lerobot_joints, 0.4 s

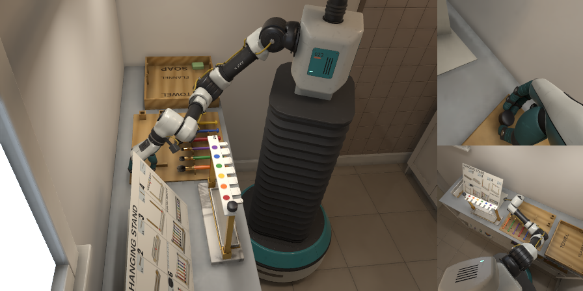R joints 6 42 97 12 -77 57, 445 -527 26, 0 0 -100, 63 -78 0, 24, tips 15 26 124, 24 66 125, 6 64 125, -10 40 66, -22 39 60. Torso joints 345. Base. Camera 1276 -101 1016, -72 -15 -68, -25 97 6
{"j1.pos": 5.6, "j2.pos": 41.8, "j3.pos": 96.6, "j4.pos": 11.5, "j5.pos": -77.2, "j6.pos": 56.7, "grip.pos": 25, "thumb_x.pos": 15.2, "thumb_y.pos": 25.9, "thumb_z.pos": 124.3, "index_x.pos": 23.9, "index_y.pos": 66.0, "index_z.pos": 125.3, "middle_x.pos": 6.1, "middle_y.pos": 64.5, "middle_z.pos": 125.3, "ring_x.pos": -9.8, "ring_y.pos": 39.8, "ring_z.pos": 66.3, "little_x.pos": -21.6, "little_y.pos": 38.9, "little_z.pos": 59.9, "t1.pos": 345.0, "forward.pos": 0.0, "left.pos": 0.0, "turn_left.pos": 0.0}

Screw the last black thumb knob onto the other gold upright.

{"j1.pos": 5.6, "j2.pos": 42.2, "j3.pos": 97.2, "j4.pos": 11.9, "j5.pos": -77.8, "j6.pos": 56.9, "grip.pos": 7, "thumb_x.pos": 15.2, "thumb_y.pos": 33.4, "thumb_z.pos": 122.9, "index_x.pos": 22.9, "index_y.pos": 62.5, "index_z.pos": 124.4, "middle_x.pos": 6.1, "middle_y.pos": 64.0, "middle_z.pos": 124.2, "ring_x.pos": -9.8, "ring_y.pos": 40.3, "ring_z.pos": 61.6, "little_x.pos": -20.0, "little_y.pos": 38.9, "little_z.pos": 55.5, "t1.pos": 345.0, "forward.pos": 0.0, "left.pos": -0.1, "turn_left.pos": 0.0}
